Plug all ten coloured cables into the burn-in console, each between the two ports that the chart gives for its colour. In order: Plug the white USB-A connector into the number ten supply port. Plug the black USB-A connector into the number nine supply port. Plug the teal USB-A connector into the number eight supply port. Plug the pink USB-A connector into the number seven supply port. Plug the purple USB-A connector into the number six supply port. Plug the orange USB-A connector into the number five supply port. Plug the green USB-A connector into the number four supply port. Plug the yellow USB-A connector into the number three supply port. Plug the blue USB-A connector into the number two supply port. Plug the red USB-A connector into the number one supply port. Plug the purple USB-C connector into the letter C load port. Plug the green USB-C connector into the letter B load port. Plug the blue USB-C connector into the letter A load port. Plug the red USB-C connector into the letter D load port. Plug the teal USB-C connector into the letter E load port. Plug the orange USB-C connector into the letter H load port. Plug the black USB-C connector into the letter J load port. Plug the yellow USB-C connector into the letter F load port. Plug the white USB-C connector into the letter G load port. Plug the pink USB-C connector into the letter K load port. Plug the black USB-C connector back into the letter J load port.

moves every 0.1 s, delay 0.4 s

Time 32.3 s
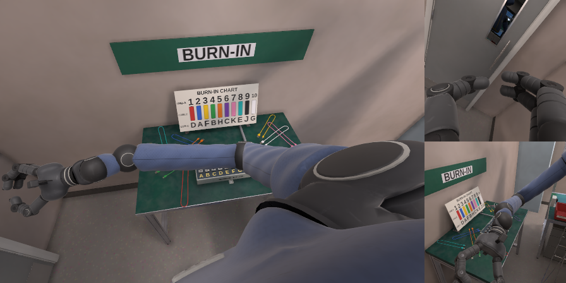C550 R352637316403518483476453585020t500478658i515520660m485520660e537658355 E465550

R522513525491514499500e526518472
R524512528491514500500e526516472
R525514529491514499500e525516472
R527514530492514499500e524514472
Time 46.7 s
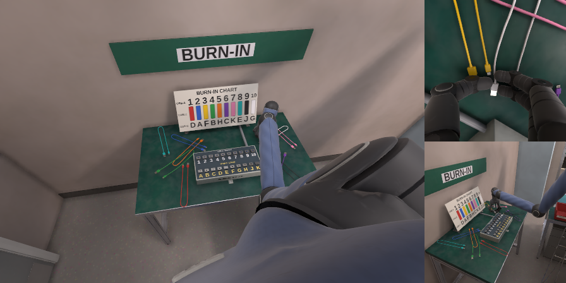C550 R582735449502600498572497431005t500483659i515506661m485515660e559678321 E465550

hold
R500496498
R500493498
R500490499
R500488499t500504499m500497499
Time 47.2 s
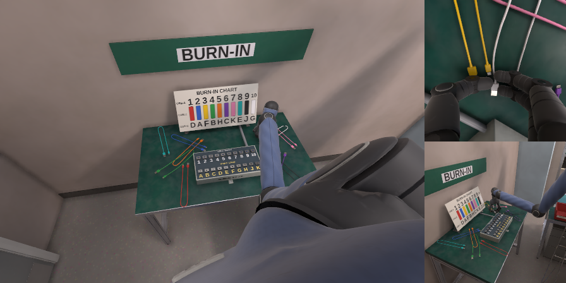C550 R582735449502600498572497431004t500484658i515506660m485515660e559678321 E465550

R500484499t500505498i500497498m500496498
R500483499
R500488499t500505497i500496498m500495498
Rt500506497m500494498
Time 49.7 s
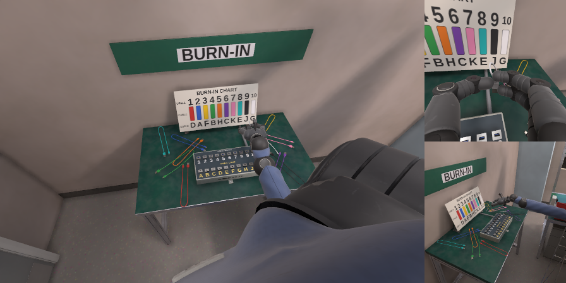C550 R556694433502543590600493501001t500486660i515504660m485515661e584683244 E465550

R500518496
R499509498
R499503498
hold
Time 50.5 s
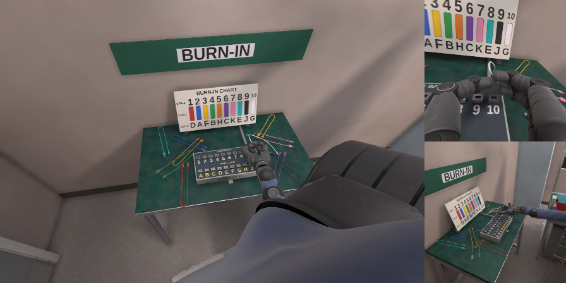C550 R558710420495531595599491508001t500486660i515504660m485515661e585680229 E465550

hold
hold
hold
hold
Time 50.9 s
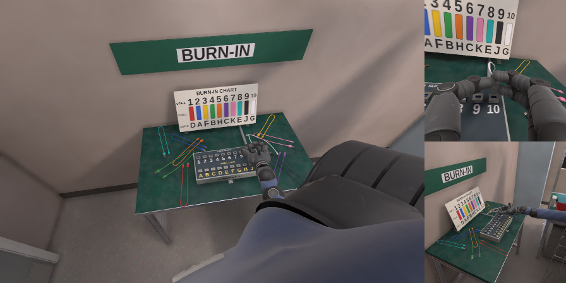C550 R558710420495531595599491508001t500486660i515504659m485515661e585680229 E465550

hold
hold
hold
hold
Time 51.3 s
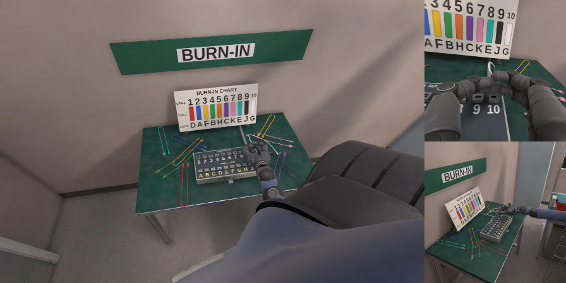C550 R558710420495531595599491508001t500486660i515504659m485515661e585680229 E465550

hold
hold
hold
hold
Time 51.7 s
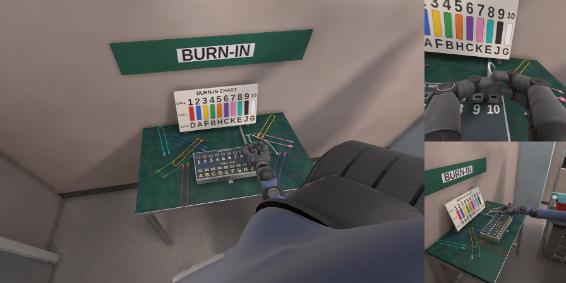C550 R558710420495531595599491508001t500486660i515503659m485515661e585680229 E465550

hold
hold
hold
hold
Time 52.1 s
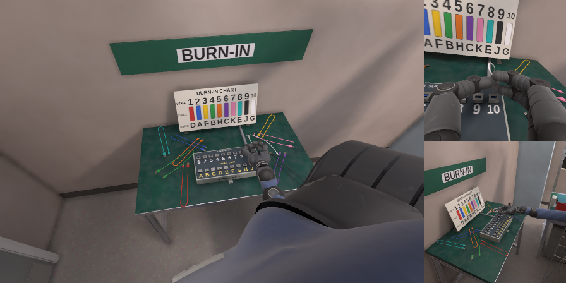C550 R558710420495531595599491508001t500486660i515503659m485515661e585680229 E465550

hold
hold
hold
R500499498498500500500
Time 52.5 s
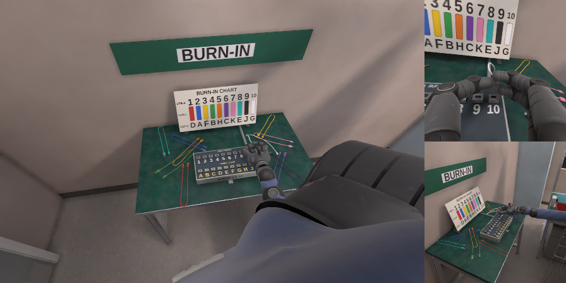C550 R558710420495531595599491508001t500486660i515503659m485515661e585680229 E465550

R500501497497500500500
R501501497497500500500
R501501497497500500500
R500501497497501501500
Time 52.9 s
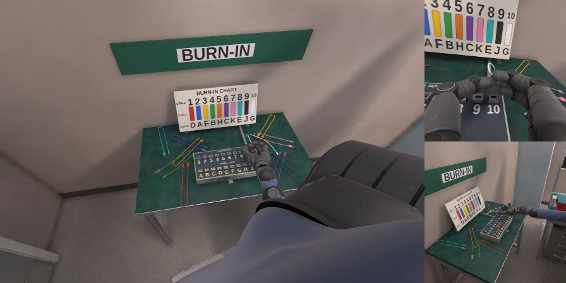C550 R558710420495531595599491508001t500486660i515503659m485515661e585679229 E465550

R499502497497501501500
R499501498498500500500
R500501500
hold
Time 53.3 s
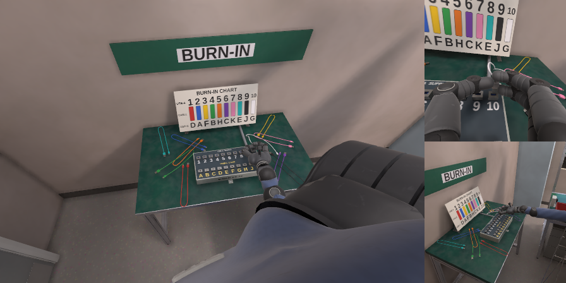C550 R559711419495536593599492508001t500486660i515503659m485515661e585679229 E465550

R500500500
hold
R499500499
hold
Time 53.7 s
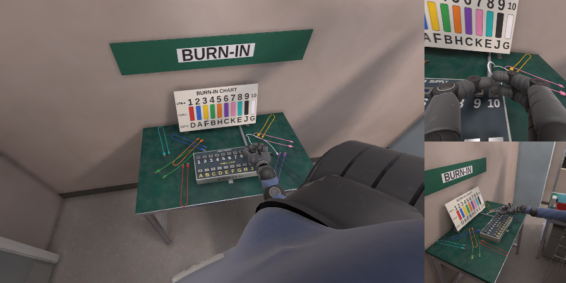C550 R559712419496538592599493508001t500486660i515503659m485515661e586679230 E465550

hold
hold
hold
R499500500
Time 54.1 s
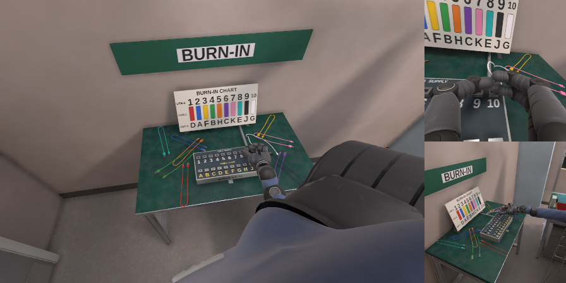C550 R559712419496538592599492508001t500486660i515503659m485515661e586679230 E465550

R498499500
R497499501
R497500501500500501500
R499500500500498503500
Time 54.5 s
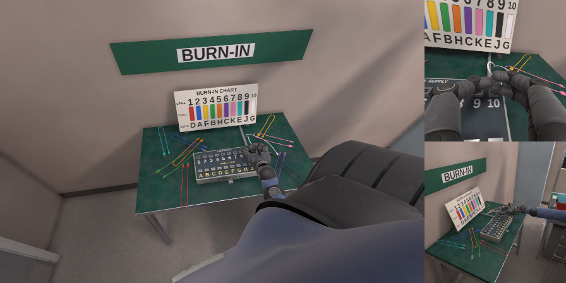C550 R559712419496538592599492508001t500486660i515503659m485515661e586679230 E465550

R501499499500499504500
R501499499500503504500t500508495i500498499
R500500499500505504500t500505496i500500501m500490495
R500500499500501503500t500504497m500491496
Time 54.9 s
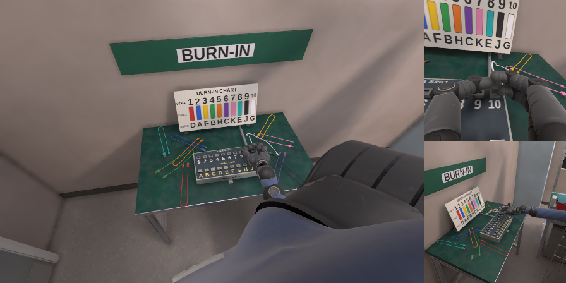C550 R558712419495538592599494508000t500488659i515500657m485517662e586679230 E465550

R500500499500498503500t500505497m500490495
R501500498500500502500i500499499
R500499497
R499499497501499500500t500507496m500490495
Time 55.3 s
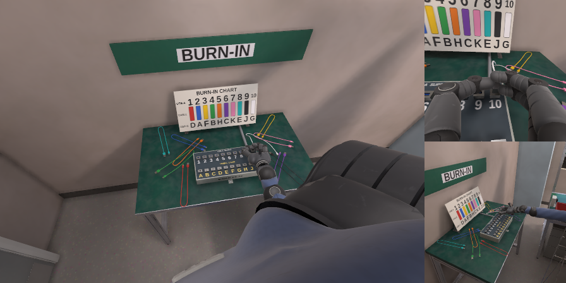C550 R559713419496538592600500505000t500488659i515500658m485517663e584680230 E465550

R499499497501498499500i500498499
Rt500508495m500488494
R500499499500501500500
Rt500509495i500497499
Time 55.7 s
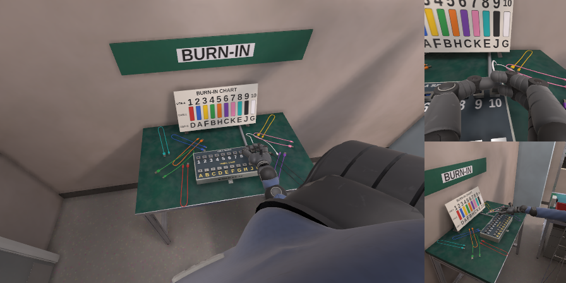C550 R559713419494538592600502506000t500487659i515500658m485517662e585679229 E465550

R499499499t500509494i500497498
Rt500510494m500487493
Ri500496498m500486493
hold
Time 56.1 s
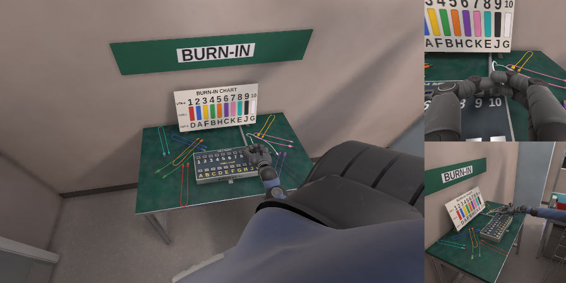C550 R559713418494537593600501506000t500488659i515500658m485517663e585679229 E465550

R499500499t500511493
R499501498i500496498
hold
hold
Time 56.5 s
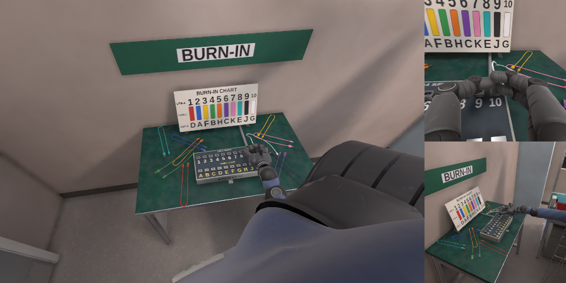C550 R559713418494537593600501506000t500488659i515500658m485517663e585679229 E465550

hold
R499501499499499500500
R499501499499498500500
R498501499500498500500
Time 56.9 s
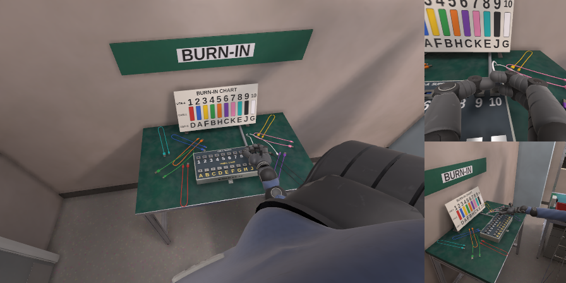C550 R559713418494537593600501506000t500488659i515499658m485517663e585679229 E465550

R498502499500498500500
R498502498500498500500
R498503498500500500500
hold
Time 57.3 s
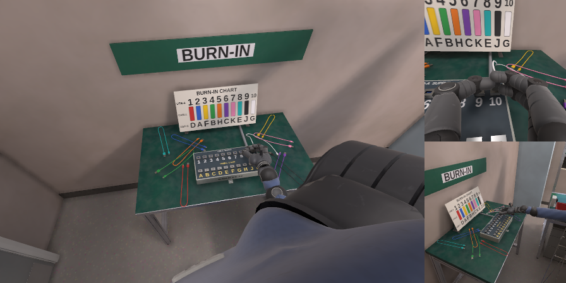C550 R559713418492538592600501508000t500488659i515499658m485517663e586679229 E465550

hold
hold
R499500499
hold
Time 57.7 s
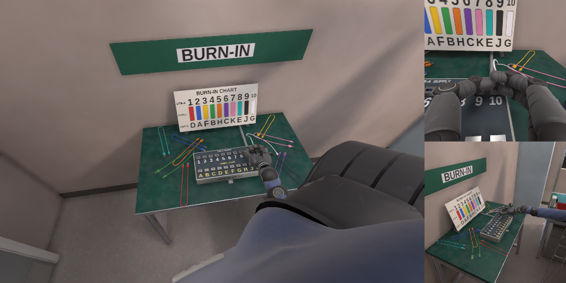C550 R559714418492538592600501508000t500489659i515499658m485517664e586679229 E465550

hold
hold
hold
hold
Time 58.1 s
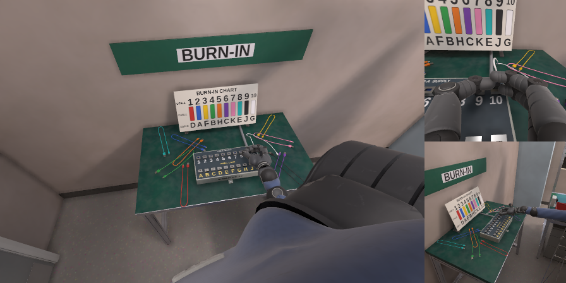C550 R559715418492538592600501508000t500489659i515499658m485517664e586679229 E465550

R498495499
R497489500
R494480503500499500500
R491473507500497500500
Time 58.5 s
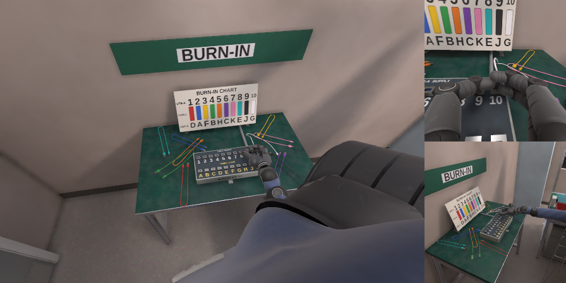C550 R559715418492538592600501508000t500489658i515499658m485517664e586679229 E465550

R481473515500492500500
R471478523499488499500e527499537
R465487528495490497500e520503549
R463496528490494495500
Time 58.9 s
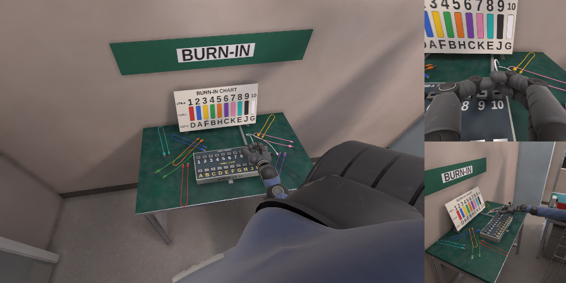C550 R557707420490538592599501510000t500489658i515499658m485517664e588679231 E465550

R468501523485502494500
R475503517482511493500
R479504513481515493500e464513549
R481506511480516495500e476507558
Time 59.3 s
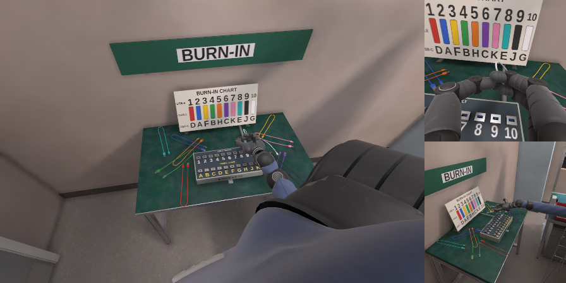C550 R543702430480545587597499523000t500489658i515499658m485517664e593681248 E465550

R485508510479517498500e493499570
R487509509479519500500e509490583
R489510508478520500500e513483589
R490514509474522504500e486487577
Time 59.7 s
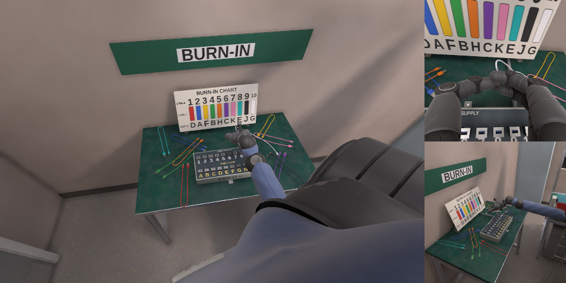C550 R535706437500567574600494506000t500489658i515499658m485517664e581686269 E465550

R490517510470525508500e448497558
R491521509469524512500e419504540
R493527507470522516500
R494531503477517515500
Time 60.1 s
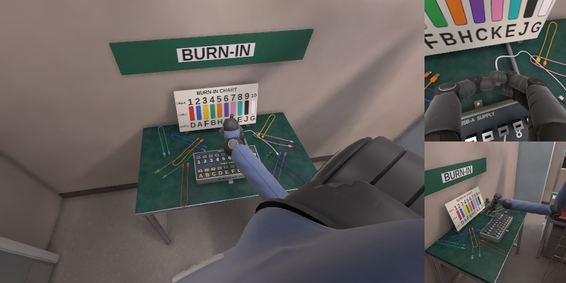C550 R530712440515587547598495479000t500489658i515499658m485517664e582681301 E465550

R496529501487509509500
R499522499495504504500
R501513499
R500506499
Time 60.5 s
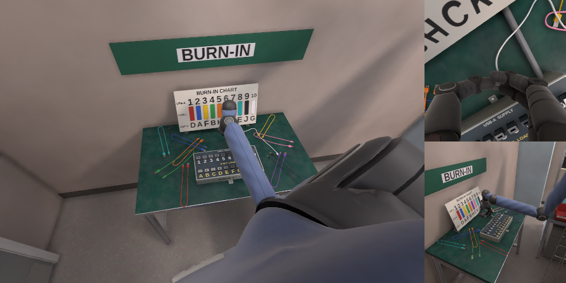C550 R527724443503600504587499451000t500489658i515499658m485517664e551682315 E465550

hold
hold
R500498499
hold
